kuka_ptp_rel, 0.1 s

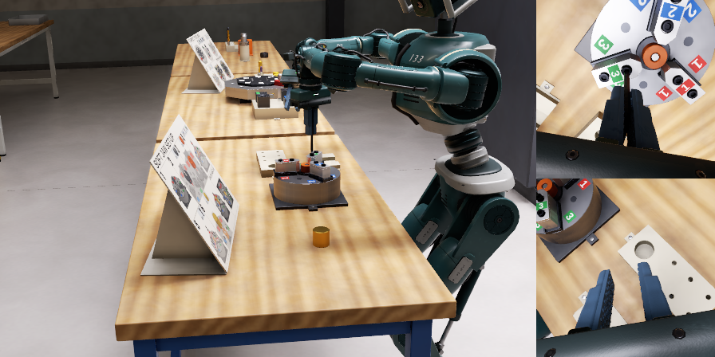R joints 103 91 -101 119 -66 60 -37, 402 -302 199, 31 55 -77, 86 -50 -1, 26. L joints 101 5 -93 94 100 -87 -153, 382 -63 184, 0 0 -100, 88 47 0, 6. Torso joints 372. Base. Camera 671 1836 692, -8 -94 -32, -100 9 -2

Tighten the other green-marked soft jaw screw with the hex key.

R: PTP_REL {A1 -0.04, A2 -0.01, A3 -0.03, A4 0.04, A5 -0.06, A6 -0.07, A7 0.03}
L: PTP_REL {A1 0.76, A2 0.04, A3 -0.60, A4 0.05, A5 0.71, A6 0.62, A7 6.04}
L: GRIP(0.0)
